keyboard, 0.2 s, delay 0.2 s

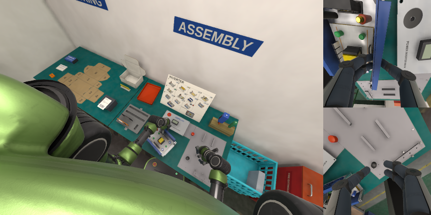R 259 867 104, 0 100 1, 38 0 -93, 30, tips 0 -24 145, 12 23 146, -12 23 147. L 37 938 300, 10 97 -20, 73 6 68, 8, tips 0 12 144, 12 -13 146, -12 -13 146. Base. Camera 1015, 0 87 49, 100 0 0

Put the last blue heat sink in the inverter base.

L> f5 s1 x8
